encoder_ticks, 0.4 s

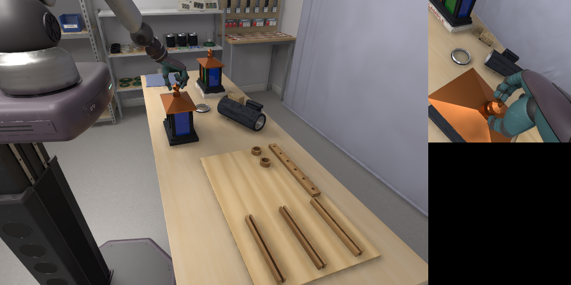R joints -90 49 -25 109 77 -8 -31, 285 447 225, 0 -1 -100, 86 50 -1, 33, tips 15 23 124, 24 70 125, 6 71 126, -10 41 66, -22 39 59. Torso joints 843. Base. Camera 367 -487 578, 7 82 -56, 100 -8 1
1021,2609,1768,3291,2925,1957,1695,33,15,23,124,24,70,125,6,71,126,-10,41,66,-22,39,59,843,0,0,2048

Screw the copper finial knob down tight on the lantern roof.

1380,2562,2106,3321,2360,1872,1790,32,14,23,124,24,71,125,6,70,126,-10,41,66,-22,40,59,843,0,0,2048
